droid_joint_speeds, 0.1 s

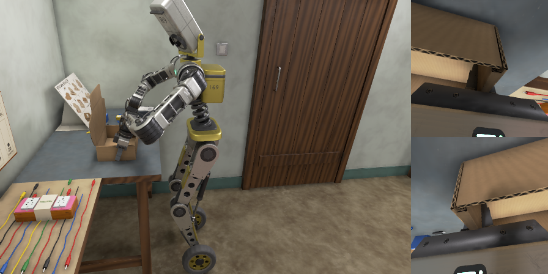R joints 56 37 -90 114 35 -79 82, 400 -111 20, 37 0 -93, -1 100 -1, 10. L joints 55 45 -89 117 36 -76 79, 396 149 20, 35 0 -94, -1 100 0, 10. Torso joints 449. Base. Camera 193 1317 657, -17 -89 -41, -99 16 5

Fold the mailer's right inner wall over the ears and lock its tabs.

[-0.01, -0.02, 0.00, -0.07, 0.01, 0.04, -0.03, 0.93, -0.01, -0.02, 0.00, -0.07, 0.02, 0.03, -0.03, 0.92, 0.006, 0.000, 0.000, 0.00]
